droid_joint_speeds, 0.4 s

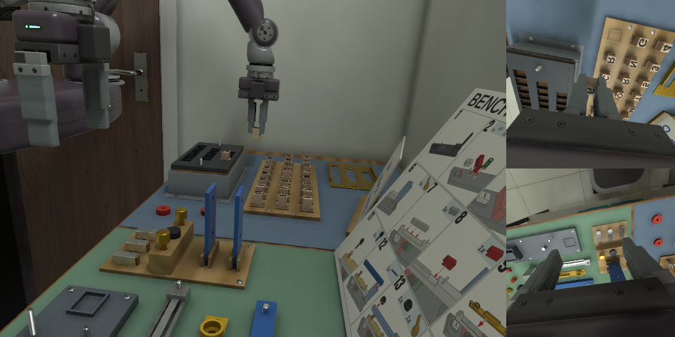R joints 9 -7 17 136 0 35 -10, 280 -226 199, 0 0 -100, -1 100 0, 94. L joints 12 25 23 98 2 35 -103, 438 267 116, -1 -2 -100, 100 1 -1, 16. Torso joints 698. Base. Camera 551 -617 292, -12 95 -30, 99 15 5

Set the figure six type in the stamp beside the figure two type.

[0.00, 0.00, 0.00, 0.00, 0.00, 0.00, 0.00, 0.00, -0.45, -0.31, 0.15, 0.41, 0.18, -0.20, 0.29, 1.00, 0.000, 0.000, 0.000, 0.000]
